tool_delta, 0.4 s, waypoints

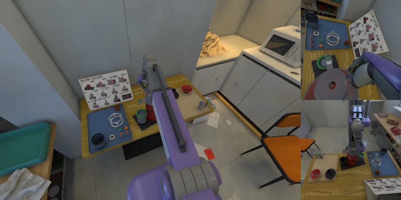R -33 634 668, 36 92 -16, -84 40 38, 0, tips 16 43 121, 23 56 121, 6 54 122, -8 28 65, -17 31 56. Base. Head -20 49. Camera 1672, 0 75 66, 100 0 0

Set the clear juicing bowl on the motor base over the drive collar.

R495502520501499496500t503534477i498487495m498481488r500500498l500500501 B500500500
